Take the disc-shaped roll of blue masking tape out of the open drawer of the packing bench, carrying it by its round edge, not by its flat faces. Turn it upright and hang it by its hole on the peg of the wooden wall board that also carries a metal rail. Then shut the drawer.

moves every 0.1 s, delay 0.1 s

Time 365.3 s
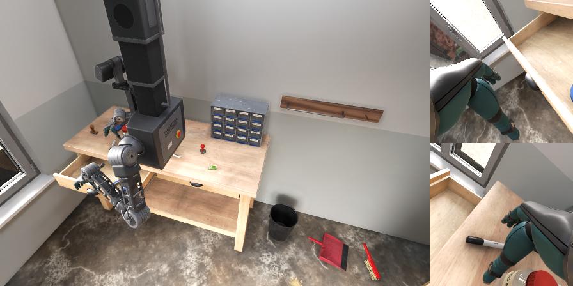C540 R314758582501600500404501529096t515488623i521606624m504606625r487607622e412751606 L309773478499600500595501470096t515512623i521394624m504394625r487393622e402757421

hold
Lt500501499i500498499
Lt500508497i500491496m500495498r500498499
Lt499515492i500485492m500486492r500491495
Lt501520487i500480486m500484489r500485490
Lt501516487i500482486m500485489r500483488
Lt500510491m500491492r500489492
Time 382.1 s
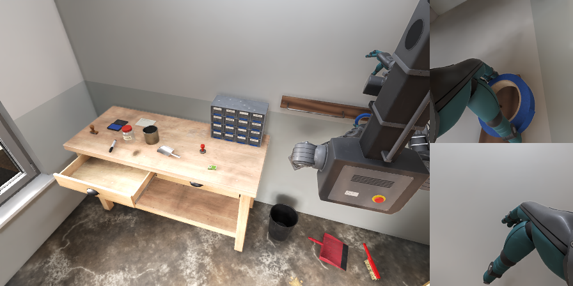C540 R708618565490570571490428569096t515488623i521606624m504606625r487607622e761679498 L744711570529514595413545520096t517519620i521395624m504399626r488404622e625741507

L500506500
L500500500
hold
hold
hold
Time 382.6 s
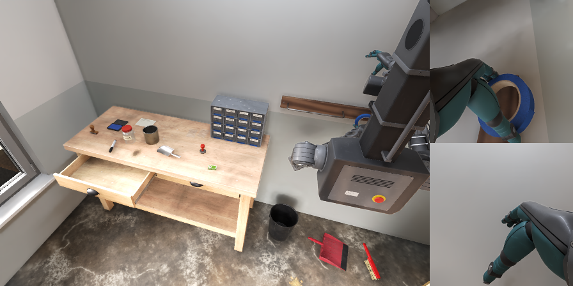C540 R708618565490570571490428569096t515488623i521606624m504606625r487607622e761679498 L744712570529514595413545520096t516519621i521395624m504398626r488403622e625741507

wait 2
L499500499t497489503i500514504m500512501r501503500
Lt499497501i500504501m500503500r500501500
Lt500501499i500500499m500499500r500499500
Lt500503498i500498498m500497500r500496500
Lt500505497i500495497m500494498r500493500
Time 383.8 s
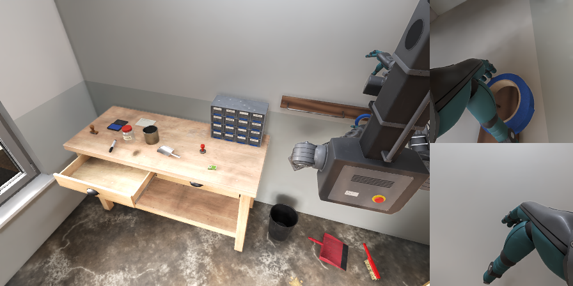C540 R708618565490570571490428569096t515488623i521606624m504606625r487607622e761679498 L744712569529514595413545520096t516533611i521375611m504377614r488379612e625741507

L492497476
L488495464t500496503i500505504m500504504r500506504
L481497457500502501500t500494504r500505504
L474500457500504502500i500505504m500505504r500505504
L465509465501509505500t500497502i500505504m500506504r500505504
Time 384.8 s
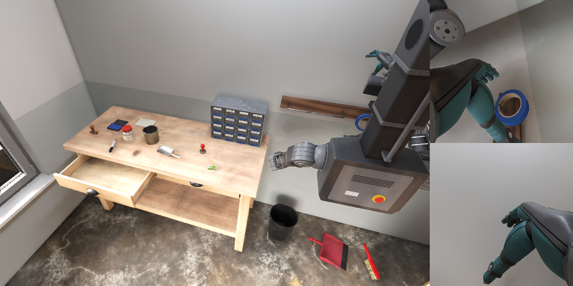C540 R708618565489570571490428569096t515488623i521606624m504606625r487607622e761679498 L720719543547516587415534540096t515526615i521386620m504385620r488385618e590742507

L452527494502517509500t500495503i500506503m500505503r500506503
L453526494502517509500t500495503i500505503m500504503r500505502
L456525494502516508500t500496502i500504502m500505502r500505501
L461522496502514507500t500495503i500504502m500506501r500505500
L472517498501510505500t500495503i500505501m500505500r500504500
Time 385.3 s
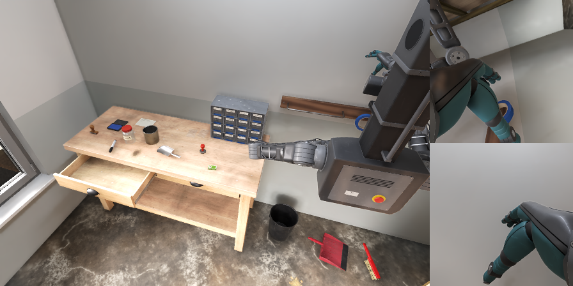C540 R708618565489570571490428569096t515488623i521606624m504606625r487607622e761679498 L698732537567522571426520564096t515518620i521395624m504393625r488395622e559721509

L482510499500507504500t500495503i500505501m500505500r500504500
L492505500t500494502i500505500m500505500r500505500
Lt500494502i500504500m500505500
Li500503499m500505500r500504500
L500500500t500492501i500504500m500505500r500505500
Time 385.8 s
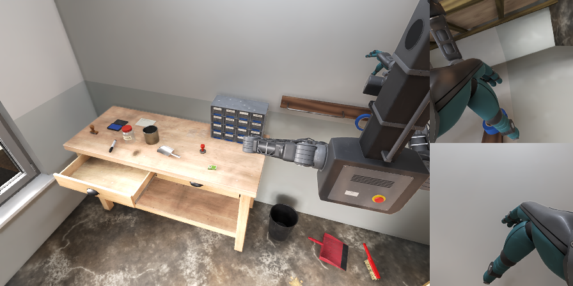C540 R708618565489570571490428569096t515488623i521606624m504606625r487607622e761679498 L690737536573525563432515572093t515510624i521404626m504402625r488403622e551711509

Lt500494500i500504500m500505500
Lt500496500i500505500m500505500r500505500
Lt500496500i500504500m500505500r500505500
Lt500495500i500505500m500505500r500505500
Li500505500m500505500r500505500
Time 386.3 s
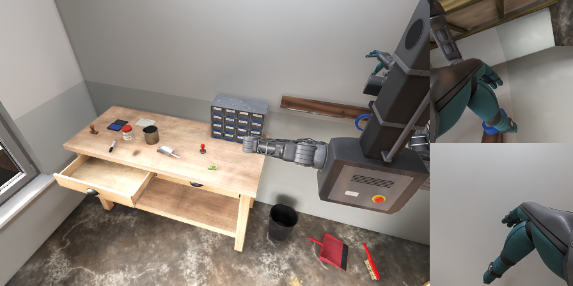C540 R708618565490570571490428569096t515488623i521606624m504606625r487607622e761679498 L690737536573525564432515572077t515502624i521410625m504410625r488410622e551711509

Lt500496500i500505500m500505500r500505500
Lt500496500i500505500m500505500r500505500 B500501501
Lt500496500i500505500m500505500r500505500 B500504505
Lt500496500i500505500m500505500r500505500 B500508510
Lt500496500i500505500m500505500r499505500 B501512515
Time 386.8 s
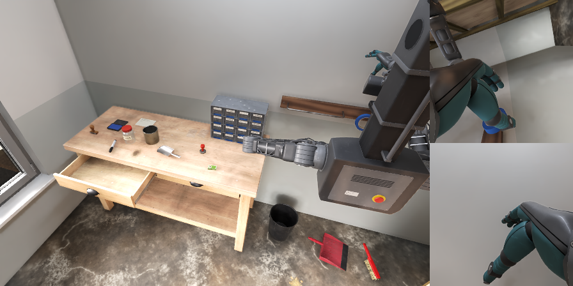C540 R708618565489570571490428569096t515488623i521606624m504606625r487607622e760679498 L689737536573525564432515572063t515496625i521417625m504417625r488417622e551711509

Lt500495500i500505500m500505500r499505500 B501516520
Lt500495500i500505500m500505500r500505500 B501520524
Lt500495500i500505500m500505500r500505500 B502525529
Lt500495500i500505500m500505500r500505500 B503529533
Lt500495500i500505500m500505500r500505500 B504533538
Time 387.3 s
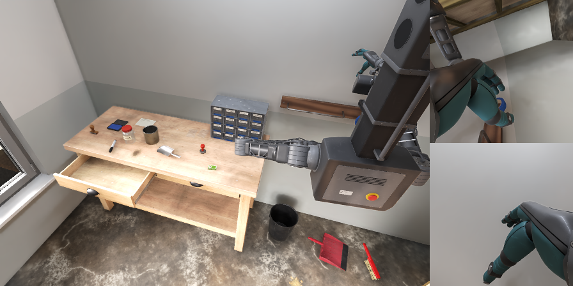C540 R692618570485570570486428568096t515488623i521606624m504606625r487607622e747679508 L675737540569525568428515567049t515489625i521425625m504425625r487425622e537711503

Lt500495500i500505500m500505500r500505500 B506537542
Lt500495500i500505500m500505500r500505500 B508542546
Lt500495500i500505500m500505500r500505500 B509546549
Lt500494500i500505500m500505500r500505500 B512550553
Lt500494500i500505500m500505500r500505500 B515553557
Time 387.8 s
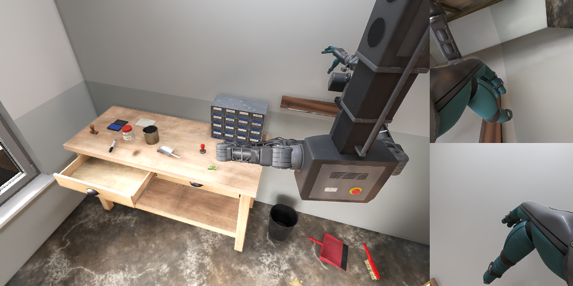C540 R650618580474570567475428565096t515488623i521606624m504606625r487607622e716679526 L638737548557525578418515555032t515480625i521434625m504434625r487434622e509711490

Lt500494500i500505500m500505500r500505500 B518557560
Lt500494500i500506500m500505500r500505500 B522560562
Lt500494500i500506500m500505500r500506500 B526562564
Lt500494500i500506500m500505500r500506500 B530564566
Lt500494500i500506500m500505500r500506500 B534565569
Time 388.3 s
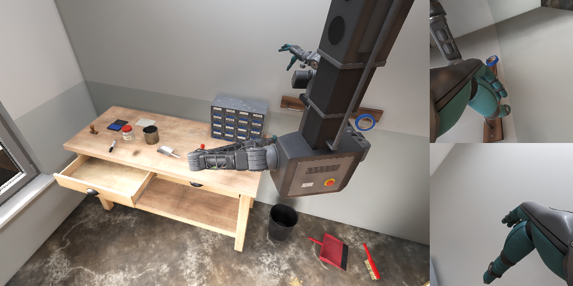C540 R591618589461570560462428558096t515488623i521606624m504606625r487607622e667679550 L586737555539525588408515537014t515471625i521443626m504442625r487442622e472711472

Lt500494500i500505500m500505500r500505500 B539566570
Lt500494500m500505500 B543566571
Lt500494500 B547565572
Lt500494500 B550563573
Lt500498499i500502499 B554561573
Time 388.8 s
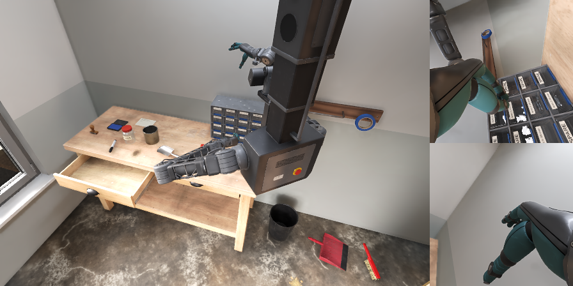C540 R520618593447570549449428547096t515488623i521606624m504606625r487607622e603679573 L524737558517525595402515513000t515462625i521449626m504449626r487449622e434711450

Lt500492497i500505498m500502499 B557558573
Lt501485494i500509496m500504498 B559554572
Lt501492497i500505498m500502499 B561550571
Lt501497499i499502499m499500500 B562546570
B562542569
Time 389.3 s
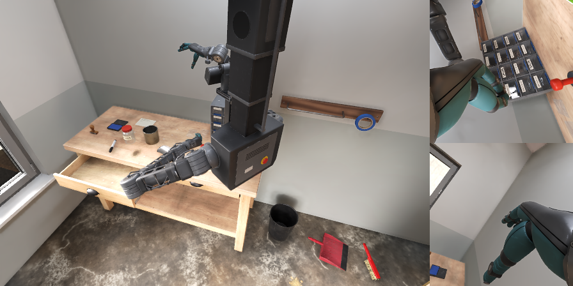C540 R456618589438570535439428535096t515488623i521606624m504606625r487607622e535679590 L468737556495525597402515491000t515458624i522450625m504451625r487449622e402711428

B562537567
Lm501500500 B561532565
Lt500497499i500503499 B559528562
B556524560
B553520557
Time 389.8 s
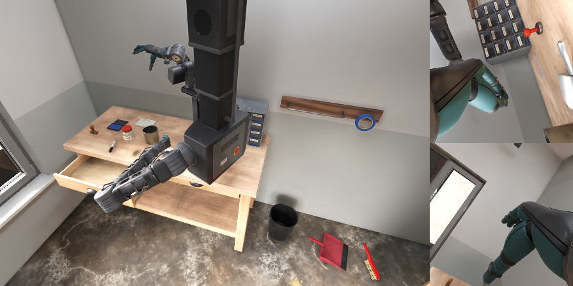C540 R396618578431570520433428519096t515488623i521606624m504606625r487607622e474679598 L415737549472525593407515468000t515459624i521449625m504450625r487449622e381711410

Li500503499 B550517553
B547513549
B543510546
B538508543
B534507539
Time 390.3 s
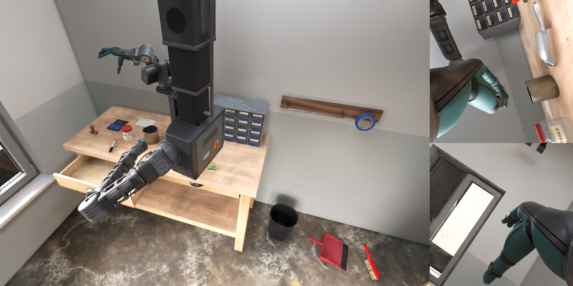C540 R354618565429570506431428507096t515488623i521606624m504606625r487607622e428679600 L377737540455525586414515451000t515459624i521449626m505450625r487449622e371711398

Li500504499 B530504534
B526503529
B522502524
Li499503499 B517502520
B513501516
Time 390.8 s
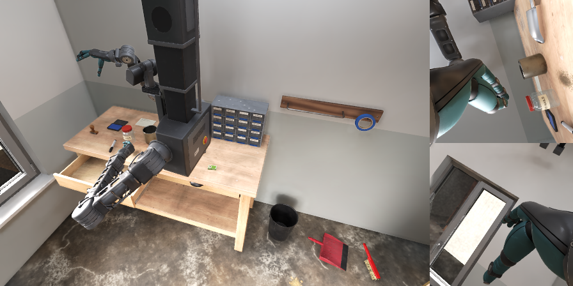C540 R329618553428570497430428497096t515488623i521606624m504606625r487607622e401679598 L356737532445525579421515440000t515459624i522449626m505450625r487449622e368711391

B509500511
Lt501496499
hold
hold
hold
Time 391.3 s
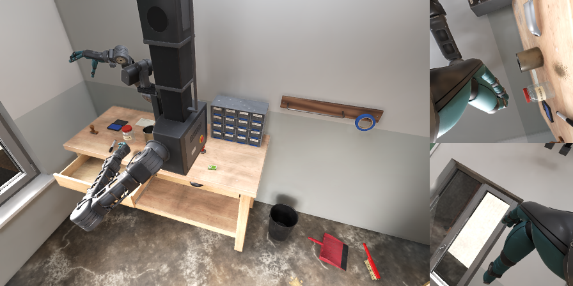C540 R323618550428570495430428495096t515488623i521606624m504606625r487607622e394679597 L350737530442525577423515438000t515459624i521449626m505450625r487449622e368711389

hold
hold
Lt500497499i500503499
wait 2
L497504496
L493509490499501500500t501496499
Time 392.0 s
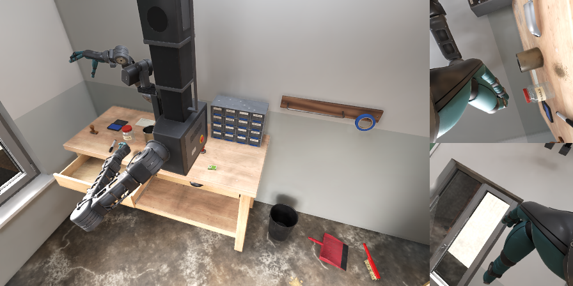C540 R323618550429570495430428495096t515488623i521606624m504606625r487607622e394679597 L351737529442525577423515438000t515459624i521449626m505450625r487449622e368711389

L487517480498503501500
L482524472498504501500
L476531466498505501500
L475534463497505501500
L474534462497506501500t500497499
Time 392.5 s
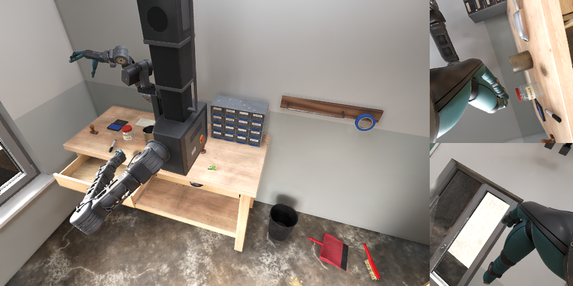C540 R323618550429570495430428495096t515488623i521606624m504606625r487607622e394679597 L344747519446527580420513441000t515459624i521449626m505450625r487449622e371708384

L474534461497506501500
L473534461497505501500
L474535462497505501500
L474536463497505501500
L475536464497505501500t501496499
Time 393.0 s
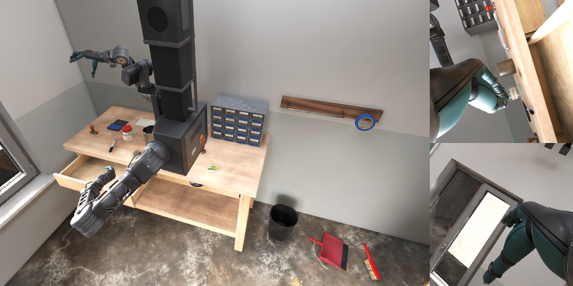C540 R323618550429570495430428495096t515488623i521606624m504606625r487607622e394679597 L332764499453530583415509449000t515459624i521449626m505450625r487449622e374706381

L476537465497505501500
L478539468497505501500
L480542473497505501500e490514519
L483544478497505501500t500497499
L487546485497504501500
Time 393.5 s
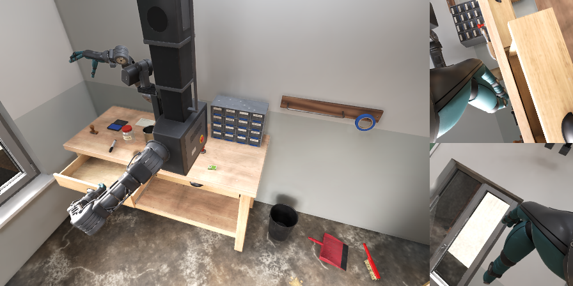C540 R323618550429570495430428495096t515488623i521606624m504606625r487607622e394679597 L321784482460533586410505456000t515459624i521449626m505450625r487449622e371712387

L492548492498503501500
L497549500498502501500
L500547506
L503545510498501500500
L504541514498501500500
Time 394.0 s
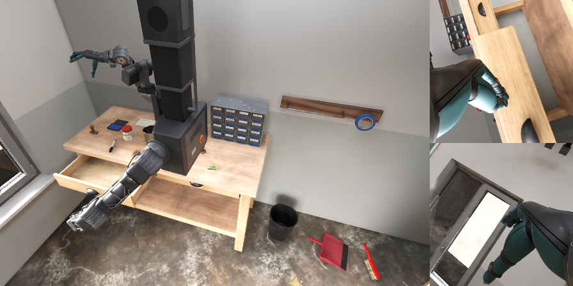C540 R323618550429570495430428495096t515488623i521606624m504606625r487607622e394679597 L317807479465535587408503462000t515459624i521449626m505450625r487449622e367726403

L506532520499501501500
L508521525499501501500
L509510527t501496499
L509503528
L510501533
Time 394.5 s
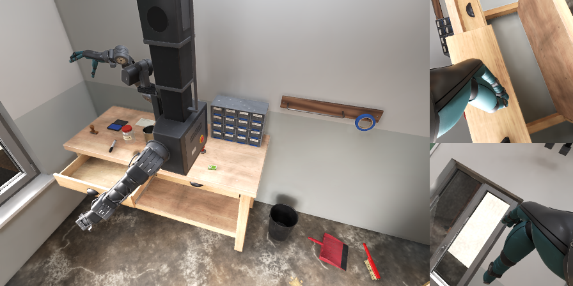C540 R323618550429570495430428495096t515488623i521606624m504606625r487607622e394679597 L321821490467536587407502464000t515459624i521449626m505450625r487449622e368735419

L514500543
L517500552
L518500555t500497499e498503517
L518500554e498503520
L517500553e499504523
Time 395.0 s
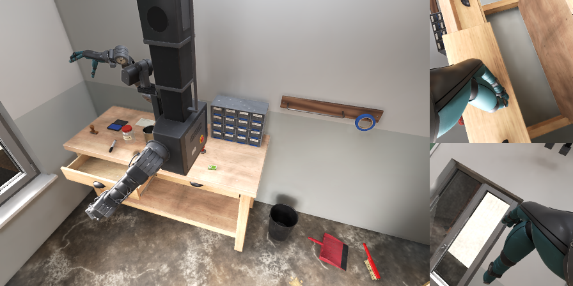C540 R323618550429570495430428495096t515488623i521606624m504606625r487607622e394679597 L327821509466536587407502463000t515459624i521449626m505451625r488452621e368737424

L518499554t501496499
L518499554
L518499554
L518499554
L517499553
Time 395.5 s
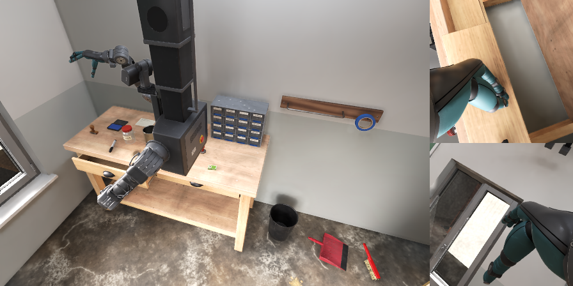C540 R323618550429570495430428495096t515488623i521606624m504606625r487607622e394679597 L334822534466536587407502463000t515459624i521449626m505451625r488451621e368740437

L517499551
L514499543
L511499533t500497499
L507500524
L506500518
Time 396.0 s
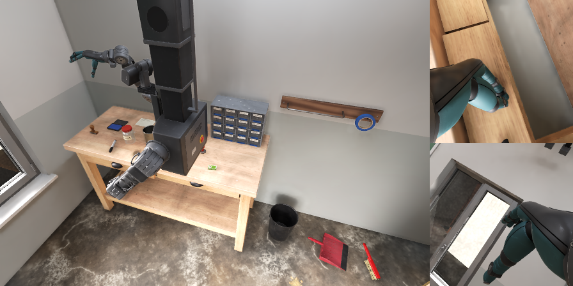C540 R323618550429570495430428495096t515488623i521606624m504606625r487607622e394679597 L341821556467536587407502463000t515459624i521449626m505451625r488451621e372742453

L505500515
L504499513
L504499513t501496499
hold
hold
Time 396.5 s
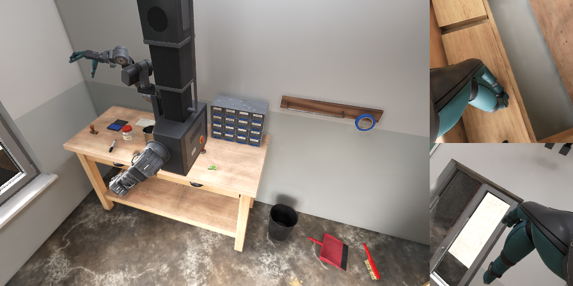C540 R323618549429570495430428495096t515488623i521606624m504606625r487607622e394679597 L343822560466536587407502463000t515460624i521449626m505454624r488454620e374742459

L501498507
L499498501t500496499r499494502
L495497489t500507501i500492502m499488503r499490503
L491496475t500526502i502471503m499469504r496467504
L486497460t500539500i501464501m499460501r499461502
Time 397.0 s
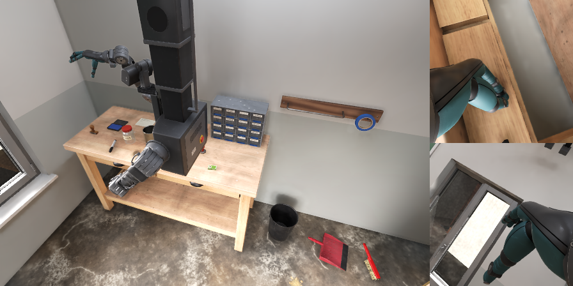C540 R323618550429570495430428495096t515488623i521606624m504606625r487607622e394679597 L342821559467536587407502464000t515460625i521448626m504449625r488450621e373742456

L484497453t500532499i499468498m500471499r501472499e486493459
L485497456t500518498i499482497m500483498
L488496464i499492498m500492499r501491498
L491497474m500496499
L495498483
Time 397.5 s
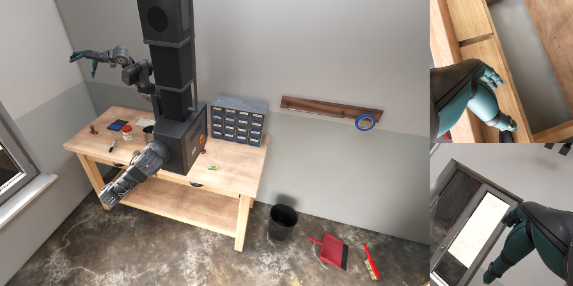C540 R323618550428570495430428495096t515488623i521606624m504606625r487607622e394679597 L336819539466536587407502463078t515500625i521407626m504407626r487410622e368739437

L497499492
L499500498
hold
hold
hold
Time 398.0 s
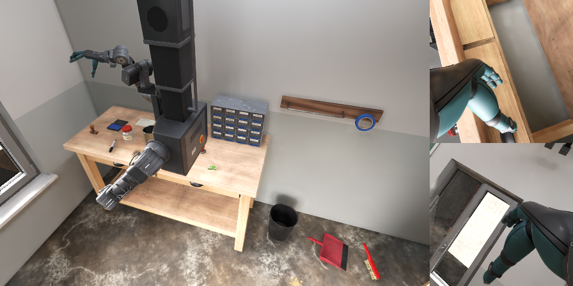C540 R323618550429570495430428495096t515488623i521606624m504606625r487607622e394679597 L334819534466536587407502463080t515501624i521406626m504406625r487405622e367738434

hold
hold
hold
hold
hold
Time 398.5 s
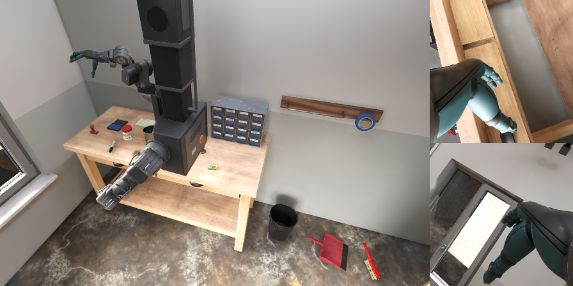C540 R323618550429570495430428495096t515488623i521606624m504606625r487607622e394679597 L334819534466536587407502463080t515501624i521406626m504406625r487405622e367738434

hold
hold
hold
hold
hold
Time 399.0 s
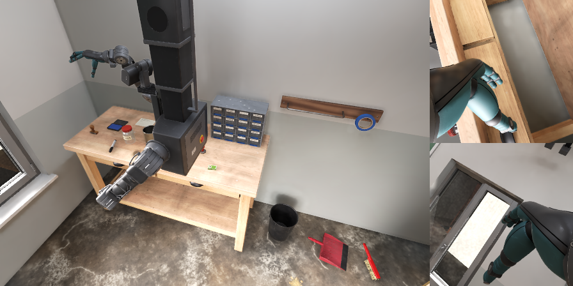C540 R323618550429570495430428495096t515488623i521606624m504606625r487607622e394679597 L334819534466536587407502463080t515501624i521406626m504406625r487405622e367738434

done
